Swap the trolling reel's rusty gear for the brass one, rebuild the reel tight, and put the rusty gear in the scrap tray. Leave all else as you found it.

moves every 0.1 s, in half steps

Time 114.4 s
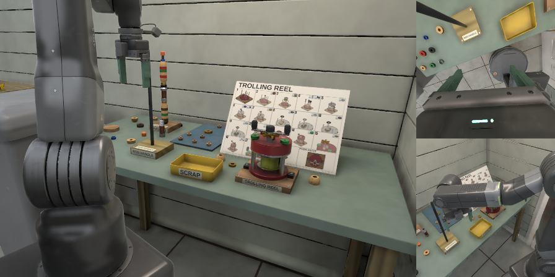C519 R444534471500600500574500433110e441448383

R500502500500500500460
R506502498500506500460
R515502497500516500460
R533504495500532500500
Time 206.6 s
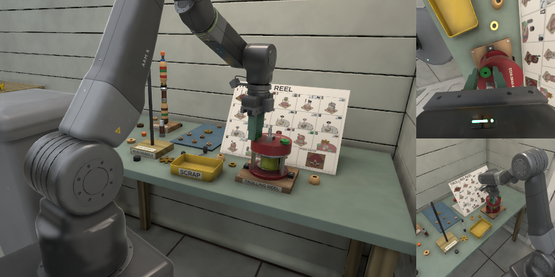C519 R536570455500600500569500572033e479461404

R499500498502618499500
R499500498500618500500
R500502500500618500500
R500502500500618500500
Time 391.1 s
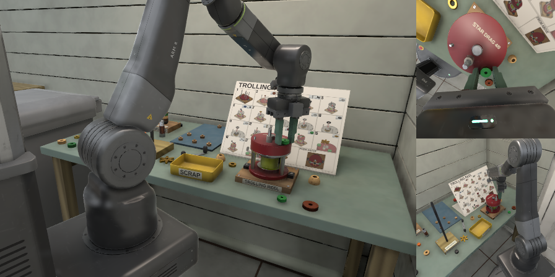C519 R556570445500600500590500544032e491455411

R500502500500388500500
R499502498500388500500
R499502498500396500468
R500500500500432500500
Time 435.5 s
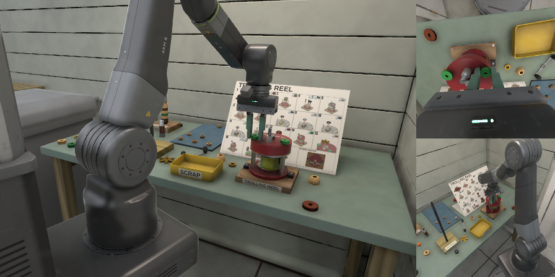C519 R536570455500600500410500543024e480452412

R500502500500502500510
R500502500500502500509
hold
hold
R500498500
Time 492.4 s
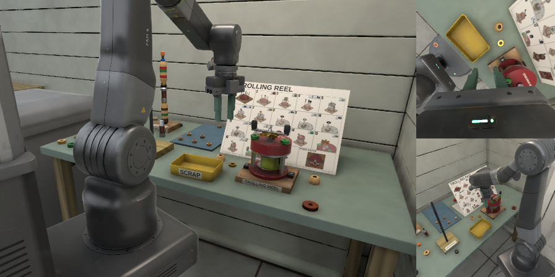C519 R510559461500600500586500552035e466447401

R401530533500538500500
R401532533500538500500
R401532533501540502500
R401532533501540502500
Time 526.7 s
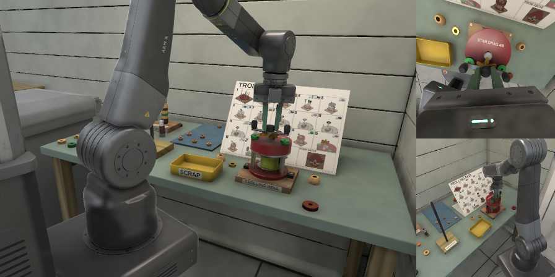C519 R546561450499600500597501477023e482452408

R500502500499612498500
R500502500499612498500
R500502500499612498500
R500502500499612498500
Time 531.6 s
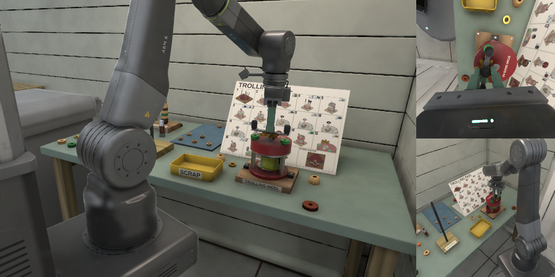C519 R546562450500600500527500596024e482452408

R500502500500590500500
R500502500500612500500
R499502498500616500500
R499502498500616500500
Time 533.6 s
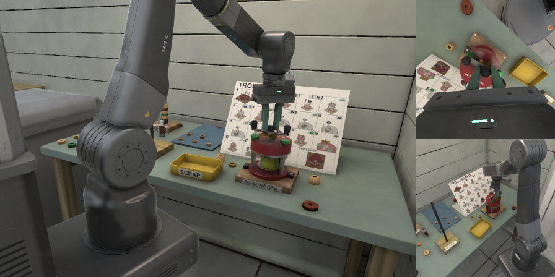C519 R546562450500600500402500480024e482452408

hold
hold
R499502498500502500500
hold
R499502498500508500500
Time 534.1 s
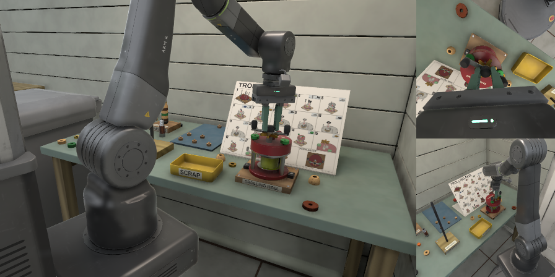C519 R546562450500600500401500485023e482452408

R500502500500540500500
R498502501500574500500
R498502501500592500500
R499502498500588500500
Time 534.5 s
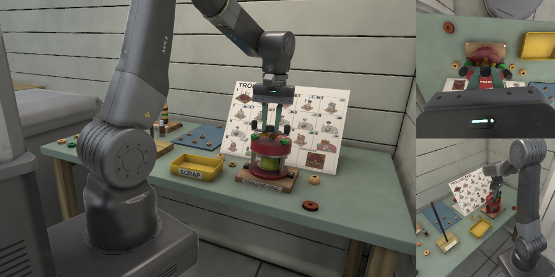C519 R546562450500600500407500538024e482452408

R499502498500556500500
R499502498500522500500
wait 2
R500502500500502500510
R500502500500502500509
hold
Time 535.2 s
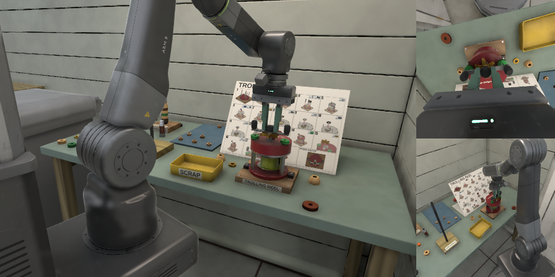C519 R546562450500600500414500551024e482452408

hold
hold
hold
R497496499
R497486499
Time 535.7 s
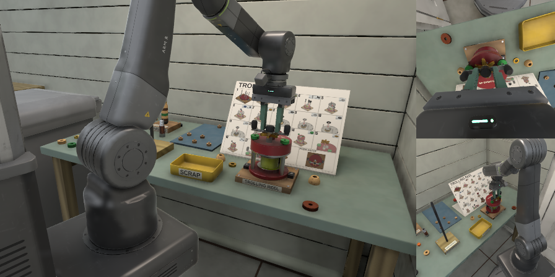C519 R546562450500600500415500552033e482452408

R500474500
R500464500
R502464496500494500515
R504474492500482500500
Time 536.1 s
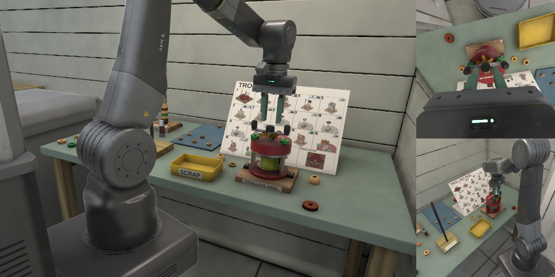C519 R546554450500600500414500551033e479450405

R513488479500464500500
R524498460500442500500
R537506441500424500500
R546512425500410500500
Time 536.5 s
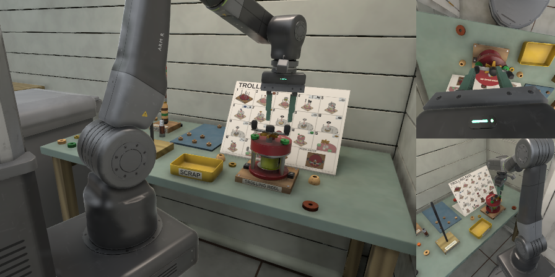C519 R550553444500600500402500520048e481450402

R551520418500400500500
R549530419500396500500
R546542428499394498500
R539554440499392498500
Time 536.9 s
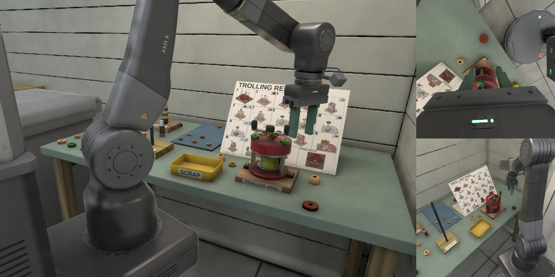C519 R561558426500600501414500449048e488451400

R530566451497390499500
R522576461500390500500
R517584472500392500500
R513592479499394498500
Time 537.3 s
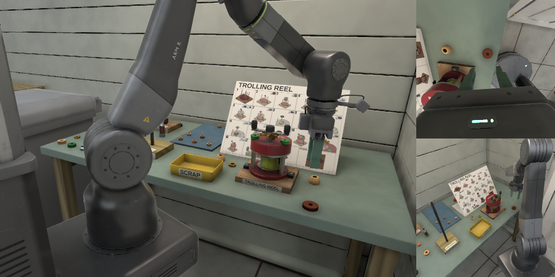C519 R568575416500600500489500401048e499456402

R508588487499402498500
R504578492500418500500
R501560497500438500500
R499540498500460500500
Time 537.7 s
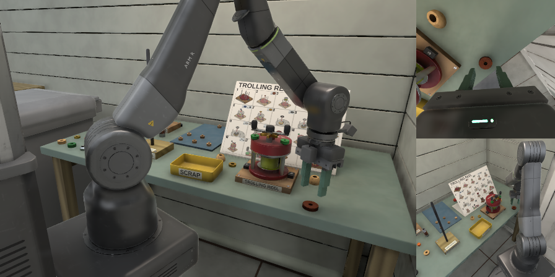C519 R569592414499600500549500413048e510463405

R499520498500480500500
R499508498500492500500
R500502500
hold
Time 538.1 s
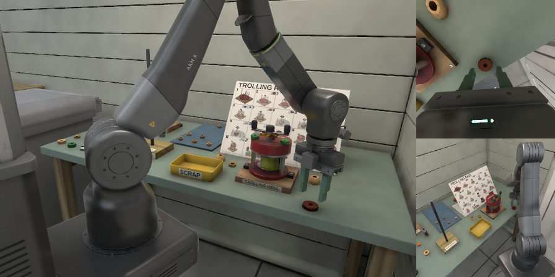C519 R569594414499600500557500418048e512464406

hold
hold
R498510501
R498520501
R498532501
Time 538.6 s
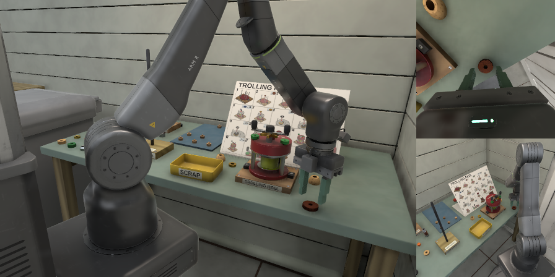C519 R569597414500600500557500418048e513465407

R500538500
R500534500
R500522500
R498510501
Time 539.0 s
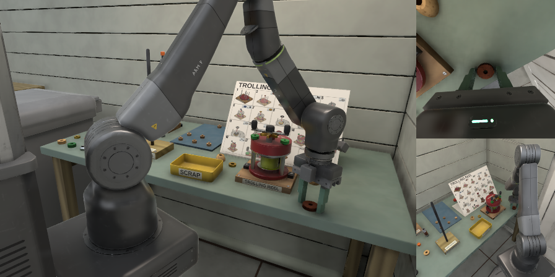C519 R569603414499600500557500418048e517468409

R498504501
hold
R499502498500500500460
R499500498500500500460
R500500500500500500460
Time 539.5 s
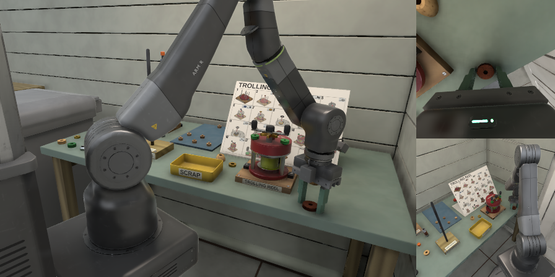C519 R569603414499600500557500418048e518468409

R500502500499500498461
hold
hold
hold
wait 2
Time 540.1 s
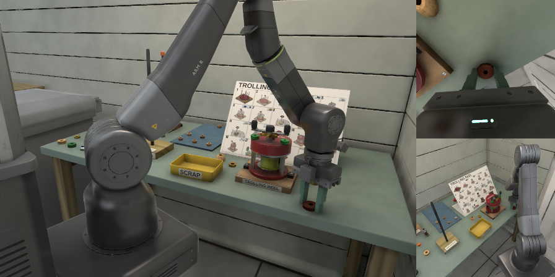C519 R569603414500600499557500418038e517468409

R497490499
R497478499
R498460501
R496446501500496500500
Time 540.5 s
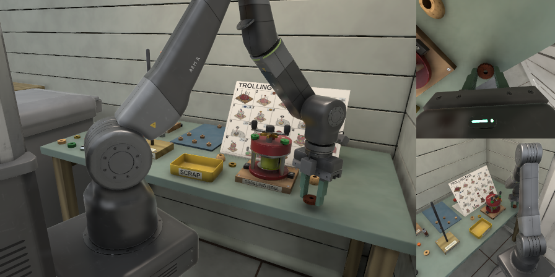C519 R569597414500600499557499418038e514466407

R481430503500492500500
R463424506501488502500
R439432510501486502500
R420446510500486500500
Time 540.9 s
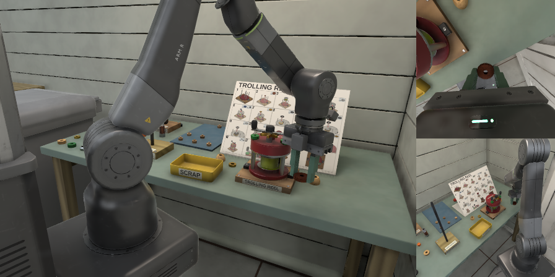C519 R559581416500600500565500424038e500457403

R408460514500486500500
R404472514500486500500
R402480516500488500500
R400486517501488502500
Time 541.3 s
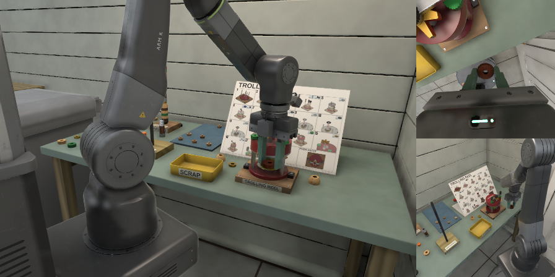C519 R538575419501600500572499430038e481449398

R401488521501488502500
R404488529501488502500
R406488537501486502500
R409488544500486500500
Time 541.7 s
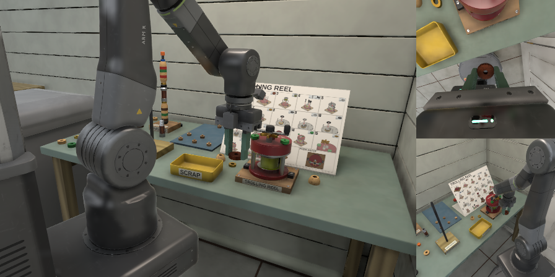C519 R517572425501600500579499438038e466446392

R416486554500488500500
R424486566499488503500
R434486578499486503500
R443486584501486502500
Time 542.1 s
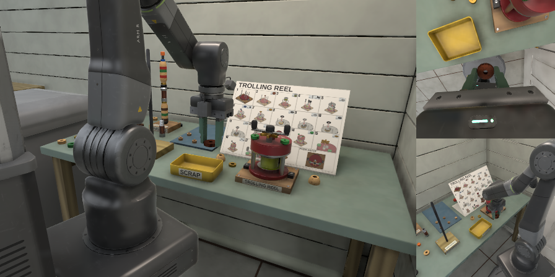C519 R501569440501600499584499446038e460445389

R449488590501488502500
R453492592501488502500
R461502585501488502500
R466512571503488501500
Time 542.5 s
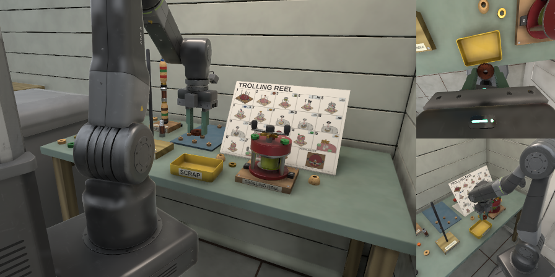C519 R492568458500600499589499454038e460446397

R478520546503492501500
R490520521501496502500
R498514508500498500500
hold
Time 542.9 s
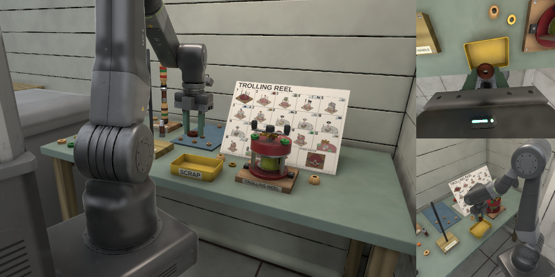C519 R490571463500600500590500457038e461447404

hold
hold
hold
R503510501
R503522501
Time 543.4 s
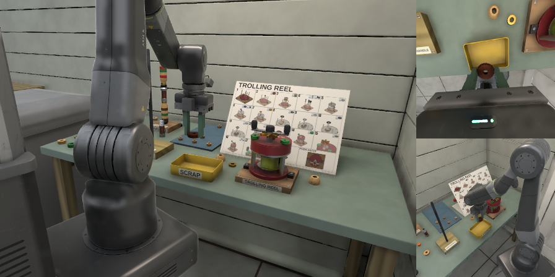C519 R490572463500600500590500457038e461448405

R506540501
R508558502
R510576501
R509586499
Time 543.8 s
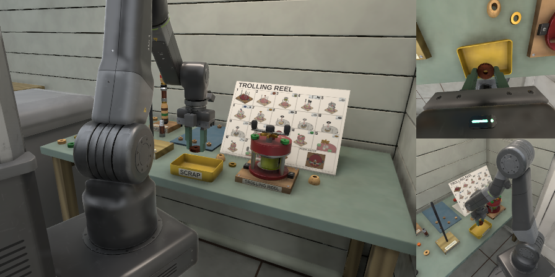C519 R492586463500600500590500457038e464451416

R506582501
R502572499
R500552500
R500536500
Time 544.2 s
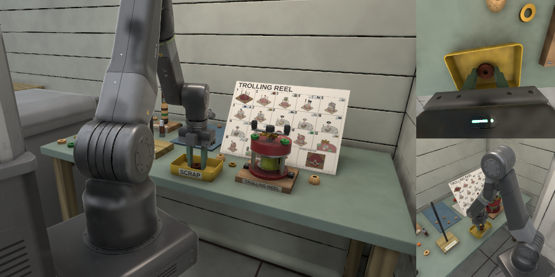C519 R492600463500600500590500457038e468458431

R499524498
R499516498500500500513
R500508500
hold
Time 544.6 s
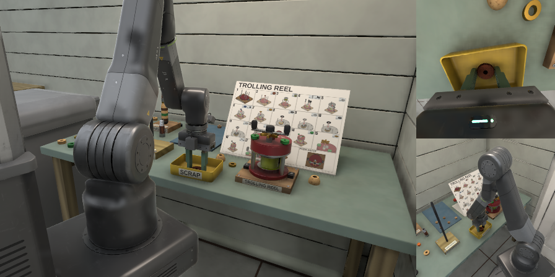C519 R492602463500600500590500457050e468459434

hold
hold
hold
R501490497
R501478497
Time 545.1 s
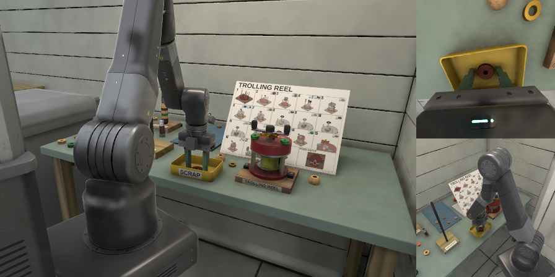C519 R492602463500600500590500457051e468459433

R499456498
R500436500
R500416500
R500408500
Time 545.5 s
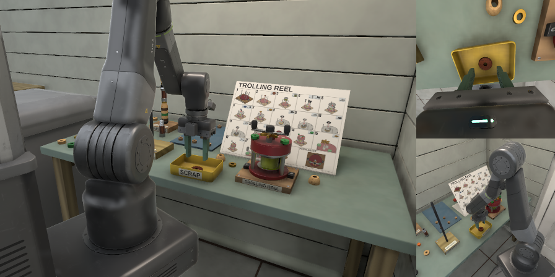C519 R492588463500600500590500457051e465452420

R500414500
R500428500
R500450500
R500470500
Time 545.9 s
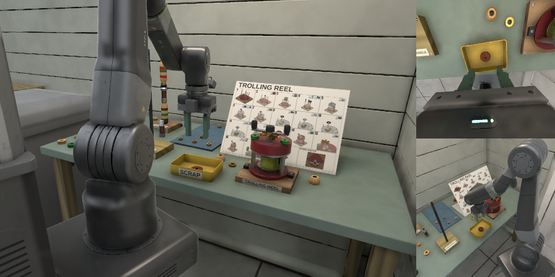C519 R492572463500600500590500457051e462448406

R500488500
hold
hold
hold
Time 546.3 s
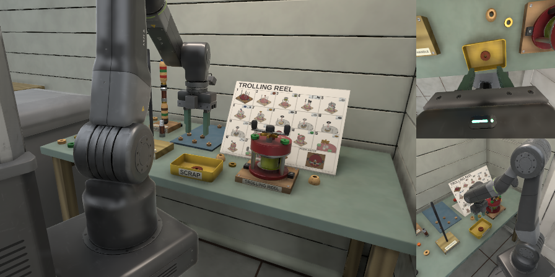C519 R492570463500600500590500457051e461447404

hold
hold
hold
hold
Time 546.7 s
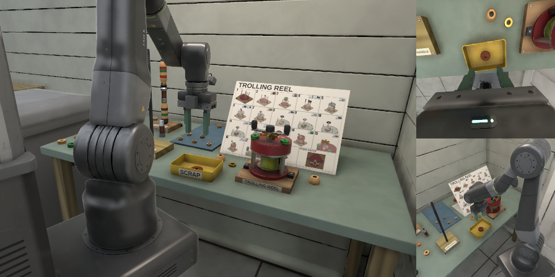C519 R492570463500600500590500457051e461447404

hold
hold
hold
hold
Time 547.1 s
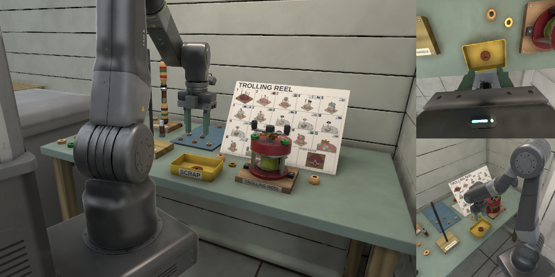C519 R492570463500600500590500457051e461447404

done
